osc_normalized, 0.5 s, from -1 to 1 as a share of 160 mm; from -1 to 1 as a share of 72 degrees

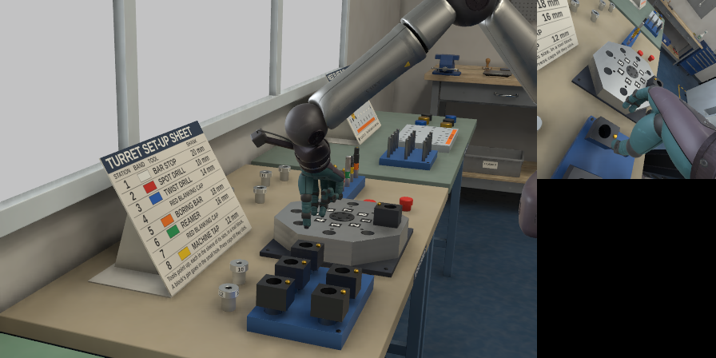R 527 214 148, 0 -1 -100, 16 -99 1, 60, tips 15 9 124, 24 84 126, 6 85 125, -10 40 66, -21 39 59. Base. Camera -32 1379 590, 48 -84 -27, -87 -50 2

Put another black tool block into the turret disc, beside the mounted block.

[0.004, 0.017, -0.090, 0.000, 0.000, 0.000, -0.26, 0.000, 0.000, 0.000, 0.000, 0.000, 0.000, 0.000, 0.000, 0.000, 0.000, 0.000, 0.000, 0.000, 0.000, 0.000, 0.000, 0.000, 0.000]
